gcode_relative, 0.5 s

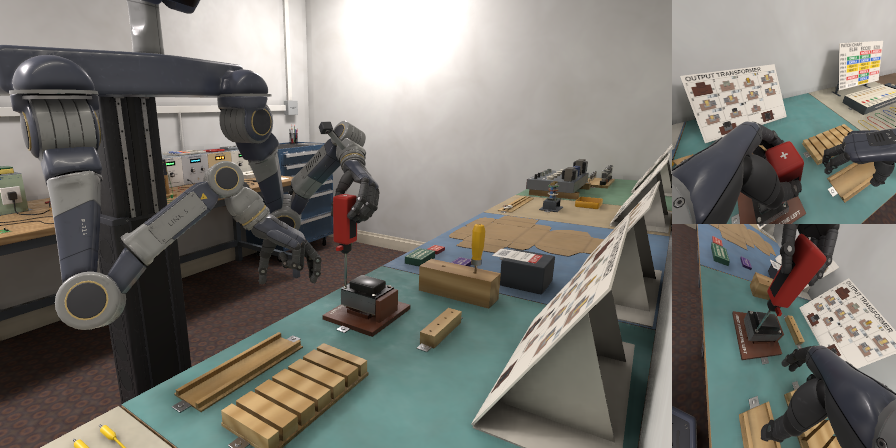R 330 76 143, -1 0 -100, 71 71 0, 88, tips 15 -5 124, 24 98 125, 6 99 126, -10 41 66, -21 39 59. L 362 234 251, -6 -59 -80, -99 14 -4, 36, tips 18 -19 125, 20 -70 125, 5 -69 125, -12 -67 120, -28 -66 109. Base. Camera 934 -541 479, -59 77 -25, 79 61 -2

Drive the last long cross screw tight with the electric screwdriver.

T1 G91 G1 X0.0 Y0.0 Z0.0 A0.0 B0.0 C0.0 S88.0
T2 G91 G1 X-0.5 Y0.4 Z-3.0 A0.0 B0.0 C0.0 S20.5
